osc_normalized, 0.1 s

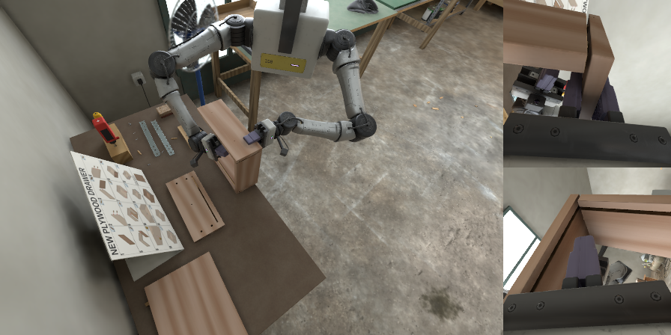R 591 -153 981, 45 79 41, 26 33 -91, 0. L 567 -71 1034, 70 -71 1, -2 0 100, 15. Base. Camera 1089 2 1700, -53 -5 -85, -18 98 5

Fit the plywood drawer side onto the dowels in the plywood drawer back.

[0.000, 0.000, 0.000, 0.000, 0.000, 0.000, 0.99, -0.001, -0.001, -0.012, 0.000, 0.000, 0.000, 0.99, 0.000, 0.000, 0.000]
